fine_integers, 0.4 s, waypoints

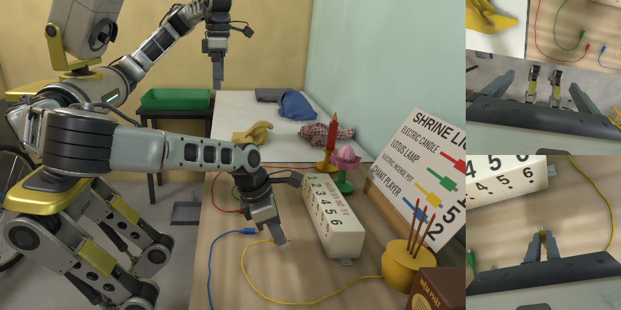R 552 -255 38, 42 3 -91, 6 -100 0, 12. L 392 95 308, 0 0 -100, 0 -100 0, 110. Base. Camera 463 -799 478, -3 91 -41, 100 4 1
55170,-25515,3776,-30498,-829,-6782,1171,39222,9490,30824,31413,21,9,11000,0,0,0

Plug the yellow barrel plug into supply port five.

60592,-21524,5299,-30501,-860,-6778,0,39246,9494,30810,31411,20,5,11000,-19,2,1
